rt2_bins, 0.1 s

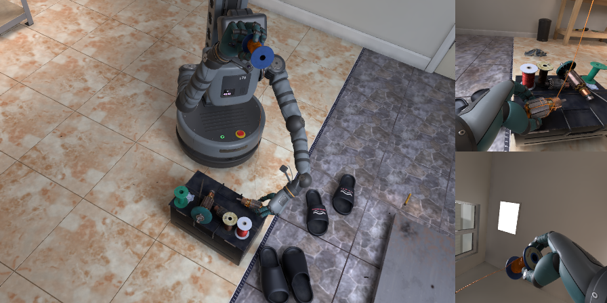R 529 -151 1016, 93 -6 36, -30 45 84, 27, tips 16 24 123, 24 70 125, 7 63 125, -10 43 55, -22 42 50. L 550 -3 212, -38 -54 -76, -80 60 -3, 34, tips 16 -21 125, 24 -71 126, 6 -68 126, -10 -43 56, -22 -42 51. Camera 1254 -508 1595, -57 26 -78, 29 95 11

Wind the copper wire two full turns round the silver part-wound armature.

0 128 128 124 128 128 128 222 128 128 128 128 128 128 128 128 128 128 128 128 128 128 128 128 127 124 128 128 128 204 128 128 128 128 128 128 128 128 128 128 128 128 128 128 128
